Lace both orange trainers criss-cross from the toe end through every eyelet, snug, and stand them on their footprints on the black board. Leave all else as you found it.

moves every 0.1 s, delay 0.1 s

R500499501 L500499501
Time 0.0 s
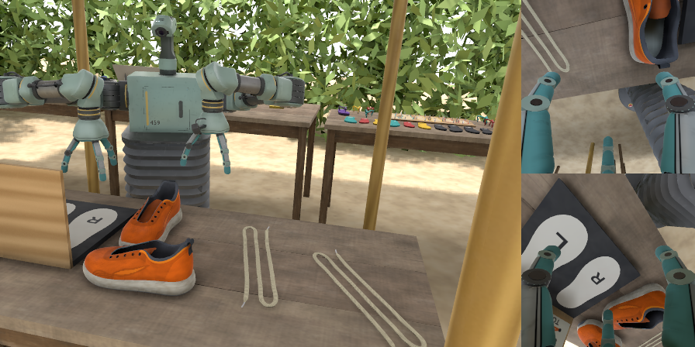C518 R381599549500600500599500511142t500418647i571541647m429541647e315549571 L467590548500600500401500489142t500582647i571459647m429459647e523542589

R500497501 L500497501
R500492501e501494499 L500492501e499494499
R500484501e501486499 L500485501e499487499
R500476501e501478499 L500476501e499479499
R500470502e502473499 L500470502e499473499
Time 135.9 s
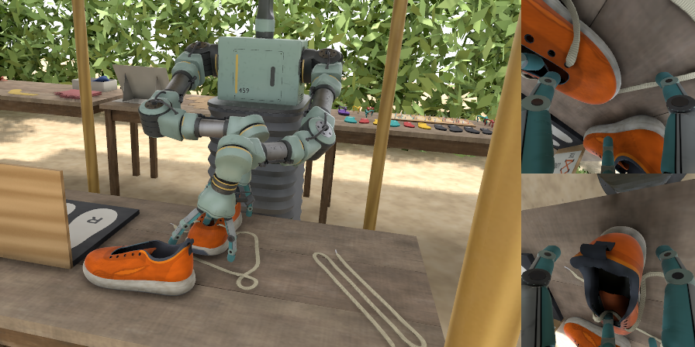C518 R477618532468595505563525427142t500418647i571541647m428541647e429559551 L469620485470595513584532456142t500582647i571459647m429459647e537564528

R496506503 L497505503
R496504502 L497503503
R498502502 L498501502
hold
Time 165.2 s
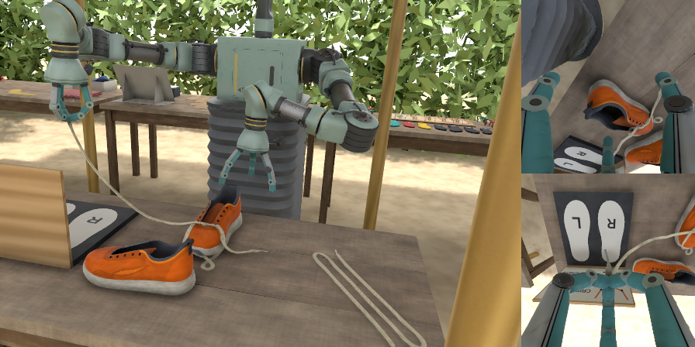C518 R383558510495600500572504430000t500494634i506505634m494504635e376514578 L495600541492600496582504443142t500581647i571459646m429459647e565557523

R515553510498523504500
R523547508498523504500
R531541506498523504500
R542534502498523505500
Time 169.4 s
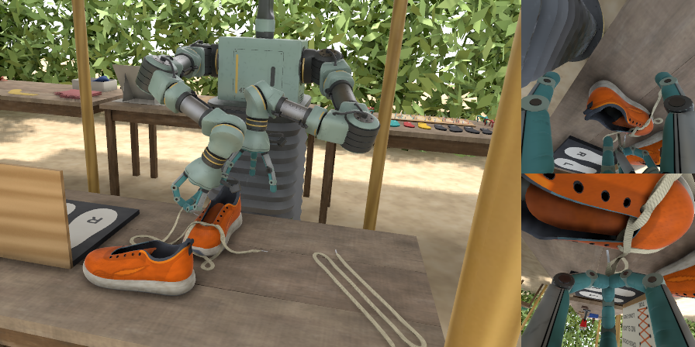C518 R454610510453587512455488412000t500494634i506505634m494504635e431529543 L495600541492600497582505443142t500581647i571459646m429459647e565557523

R502501502
R503501502
R503501502
R503501502
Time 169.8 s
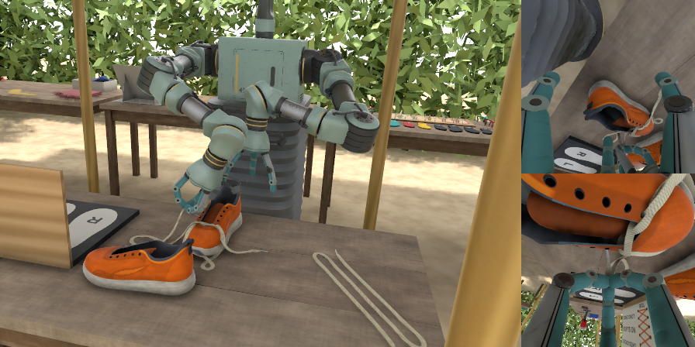C518 R454611510453587512455488412000t500494634i506505634m494504635e431530543 L495600541492600497582505443142t500581647i571459646m429459647e565557523

R503501502
R503501502
hold
hold
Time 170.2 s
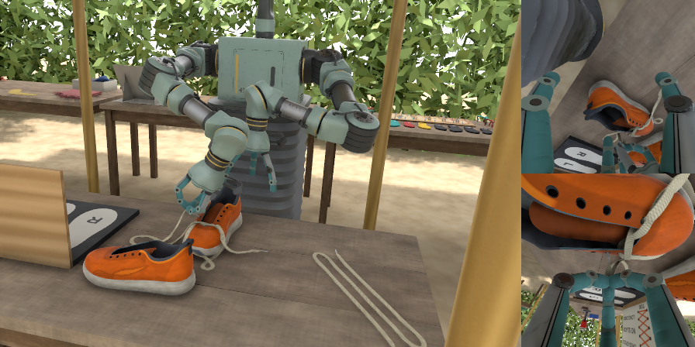C518 R456611510453587512455488412000t500494634i506505634m494504635e432530543 L495600541492600497582505443142t500581647i571459646m429459647e565557523

hold
R501499501 L498511487
L497523475500501500500
R501500502501501499500 L497533475
R500500501502502498500 L499534486e504536519
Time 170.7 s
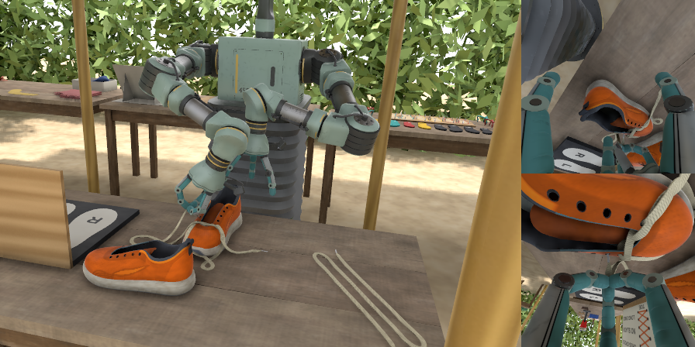C518 R456612510453587512455488412000t500494634i506505634m494504635e433531543 L495603537492600497582505442142t500581647i571459646m429459647e566560525

R500500502502502498500 L500529497
R500500502502502498500 L500523501
R500500502501502498500 L499519502
R500500501501502498500 L499517502
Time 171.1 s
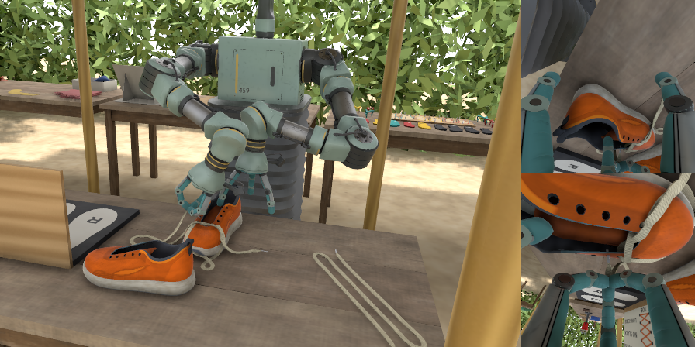C518 R456612510455588515453491412000t500494634i506505634m494504635e433531543 L494614533492600497581505442142t500581647i571459646m429459647e567570530

R500500501501501498500 L499517501
R501501501502501498500 L500516501
R501501502504503497500 L500513501
R501502501506505495500 L500509501
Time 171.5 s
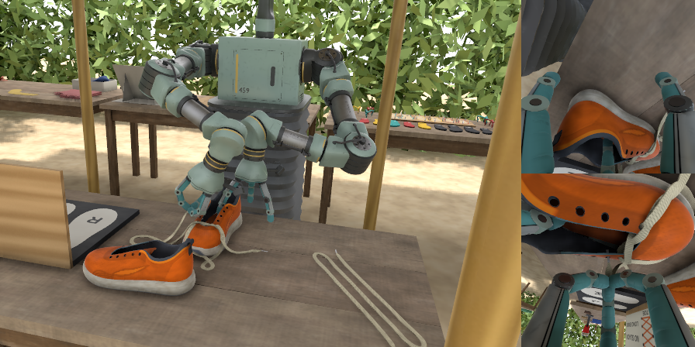C518 R457613510457589517451493413000t500494634i506505634m494504635e433532543 L494620533492600497581505442142t500581647i571459646m430459647e567575533

R501503501508506493500 L500505501
R502503501508507492500 Lm499501500
R502503501508507492500
R502503502507506493500
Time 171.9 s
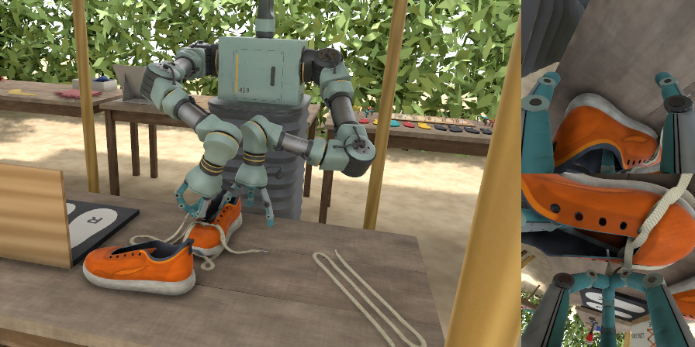C518 R457614510465590526446504416000t500494634i506505634m494504635e433535543 L494623533492600497581505442142t500581647i571459646m429459646e568577535

hold
R500500502502502498500
hold
hold
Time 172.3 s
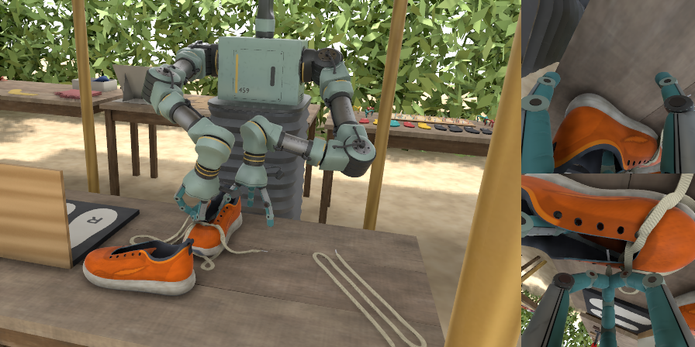C518 R458615511472590534442512420000t500494634i506505634m494504635e434537543 L494623533492600497581505442142t500581647i571459646m429459646e568577535

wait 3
R499499501
hold
hold
R500500501
R501501502
R502502502
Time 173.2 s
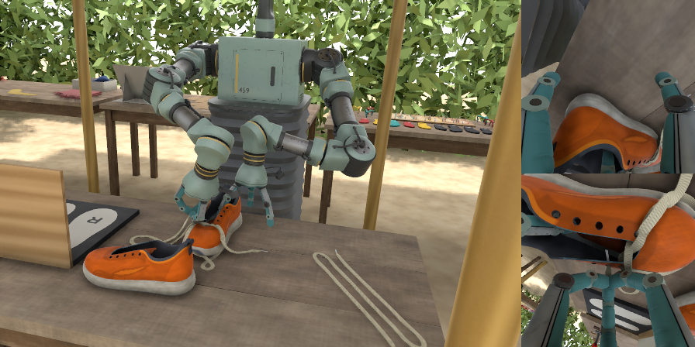C518 R458615511472590534441512420000t500494634i506505634m494504635e434537543 L494623533492600497581505442142t500581647i571459646m429459646e568577535

R502502502 Lm500501501
R503501502
R503501502
hold
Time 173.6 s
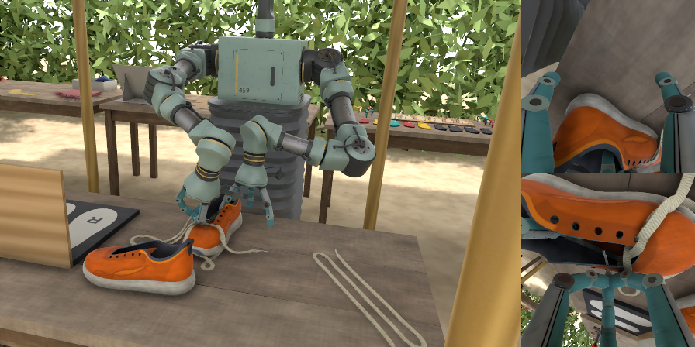C518 R459616511472590534441512420000t500494634i506505634m494504635e435538543 L494623533492600497581505442142t500581647i571459646m429459647e568577535

hold
L499494501e498499499
L499488501m499501499e497495496
L499483501
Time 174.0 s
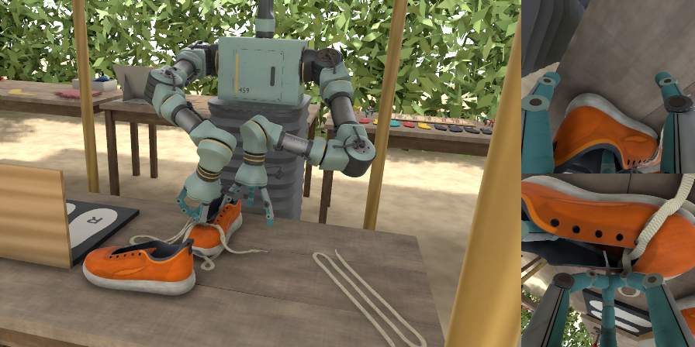C518 R459617511472590534441512420000t500494634i506505634m494504635e435538543 L494622533492600497581505442142t500581647i571459646m429459647e568577535

L500481501
R501500502 L500481501
L500481501
R501500502 L500481501
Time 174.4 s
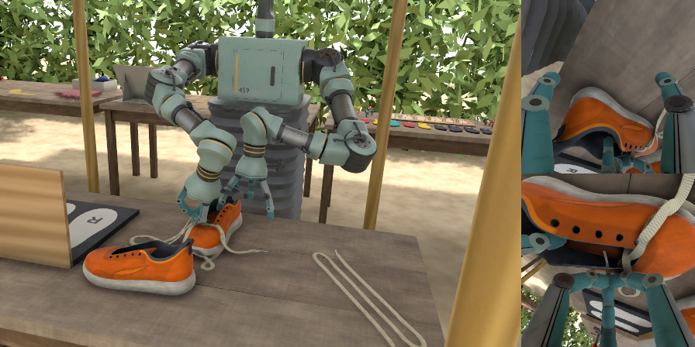C518 R459617511472590534441512420000t500494634i506505634m494504635e435538543 L494616533492600497581505442142t500581647i571459646m428460646e567573532

R502500502 L500480501
L500476501m501499500
L500472503500501500500
L501469512500503500500e497475487
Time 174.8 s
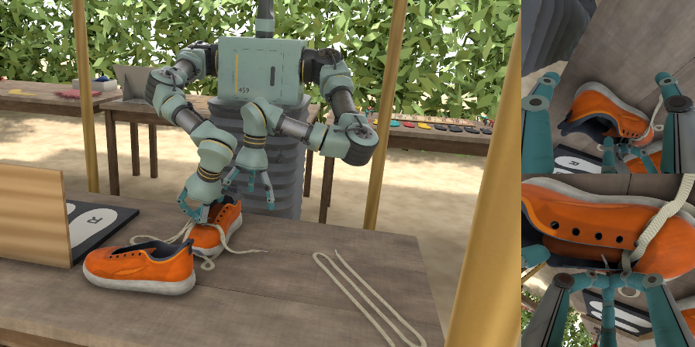C518 R460617511472590534441512420000t500494634i506505634m494504635e435538543 L494610533492600497581505442142t500581647i571459646m428459646e567567528

L502469521500505500500e496477488
L502477520500505500500
hold
hold
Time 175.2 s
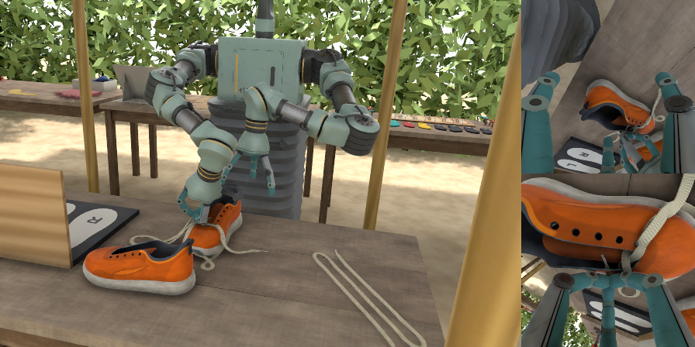C518 R460617511472590534441512420000t500494634i506505634m494504635e435538543 L495601539492600497578505438142t500581647i571459646m429459646e565559524

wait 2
R500499502t500504496i493495494m506496494
R499498501t500499498i499498496m501499496
Rt500493499i505502498m495502498
Rt500491500i507503499m494503499
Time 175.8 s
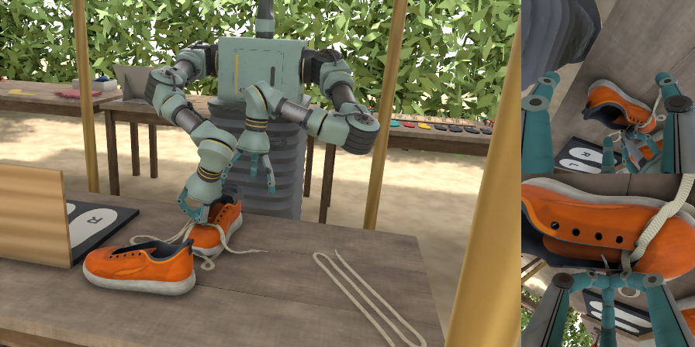C518 R460617511473590534441512420000t500494633i506505634m493504634e435538543 L495600539492600497578505438142t500581647i571459646m429459646e565558524

Ri508503501m495503500
R499497501i507503501
R499494500i506502501
R499491499
